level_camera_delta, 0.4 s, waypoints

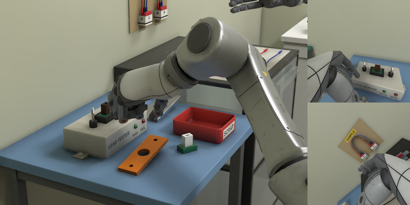R 249 213 1300, -67 11 -73, -72 14 68, 104, tips 9 -10 133, 25 112 135, 7 113 135, -11 113 131. L -37 357 888, -11 84 53, 99 6 11, 32, tips 13 -17 134, 16 -84 136, 7 -47 80, -11 -43 71. Camera 443, 0 35 94, 100 1 0

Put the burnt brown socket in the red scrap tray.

R500500500500500500500 L480470535511450504501t500500500i500500500m500500500r500500499
